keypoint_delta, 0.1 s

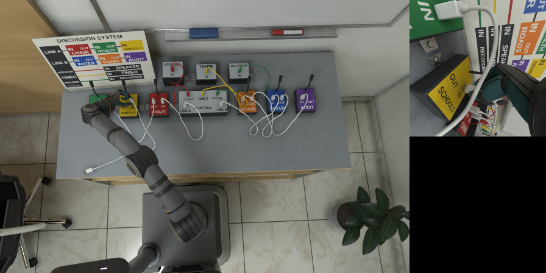R -307 1217 448, 65 76 2, -2 0 100, 3, tips 13 29 104, 13 50 106, 6 38 54. Base. Camera 1280, 2 97 23, 100 -2 0

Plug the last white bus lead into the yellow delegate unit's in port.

R515490500471521504471521495t506534482i507466480m500500499
